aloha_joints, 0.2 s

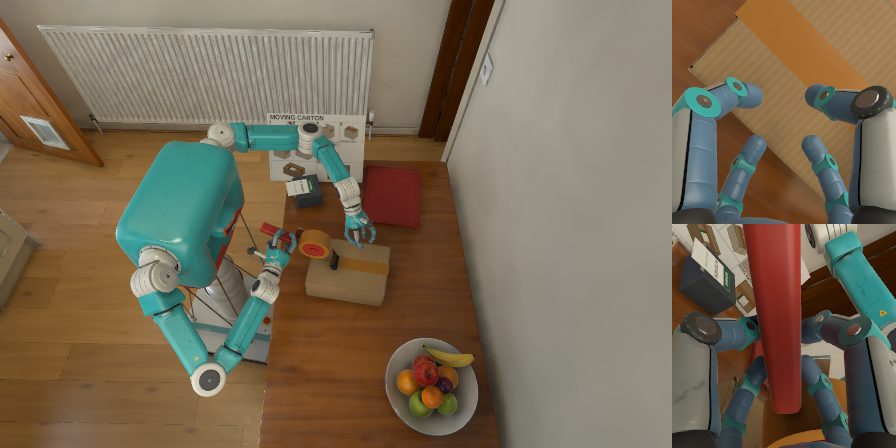R joints 35 45 -49 128 99 -20 31, 330 9 992, 5 100 -2, 95 -4 31, 30, tips 0 -22 121, 19 0 120, 0 21 121, -21 0 121. L joints 77 38 -63 83 -104 64 -30, 593 72 932, 35 -37 -86, -6 -93 37, 44, tips 0 28 123, 28 0 123, 0 -29 123, -29 0 123. Torso joints 405. Base. Camera 611 -665 2129, -9 55 -83, 99 17 1
[1.345, 0.670, -1.103, 1.446, -1.821, 1.125, -0.531, 0.35, 0.000, 0.028, 0.123, 0.028, 0.000, 0.123, 0.000, -0.029, 0.123, -0.029, 0.000, 0.123, 0.619, 0.790, -0.859, 2.233, 1.736, -0.352, 0.537, 0.24, 0.000, -0.022, 0.121, 0.019, 0.000, 0.120, 0.000, 0.021, 0.121, -0.021, 0.000, 0.121, 0.405, 0.000, 0.000, 0.000]

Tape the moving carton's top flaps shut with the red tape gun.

[1.345, 0.666, -1.103, 1.437, -1.818, 1.124, -0.537, 0.35, 0.000, 0.029, 0.123, 0.028, 0.000, 0.123, 0.000, -0.029, 0.123, -0.028, 0.000, 0.123, 0.620, 0.789, -0.859, 2.226, 1.749, -0.355, 0.553, 0.11, -0.001, -0.001, 0.109, -0.010, 0.005, 0.100, -0.004, -0.017, 0.085, 0.016, 0.005, 0.093, 0.405, -0.046, 0.000, -0.003]
